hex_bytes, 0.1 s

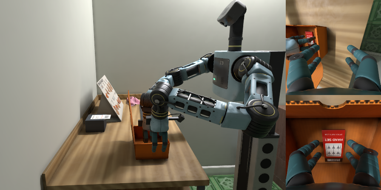R 27 466 989, 0 100 1, 7 1 -100, 67, tips 19 -41 131, 19 42 131, -19 41 131, -19 -41 131. L 55 360 788, -3 93 38, 6 38 -92, 67, tips 19 41 131, 19 -42 131, -19 -42 131, -19 42 131. Base. Camera 490, 0 22 98, 100 1 0

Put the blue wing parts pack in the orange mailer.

7FF7F06E080080080066A80080080080080080080080080080080080080080080080080080065A800800800800800800800800800800800800800800800
